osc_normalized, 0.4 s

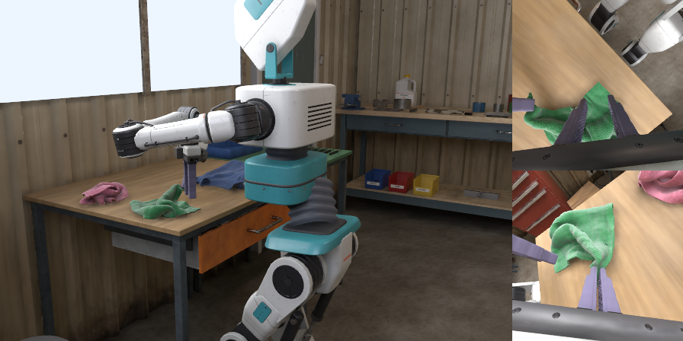R 473 -29 849, -11 63 -77, 75 -45 -48, 5. L 366 72 863, 0 0 -100, -79 61 0, 41. Base. Camera -670 1351 1303, 51 -83 -22, -85 -52 0

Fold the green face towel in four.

[0.000, 0.000, 0.000, 0.000, 0.000, 0.000, 1.00, -0.040, -0.033, -0.134, -0.005, 0.011, -0.221, 0.35, 0.000, 0.000, 0.000]
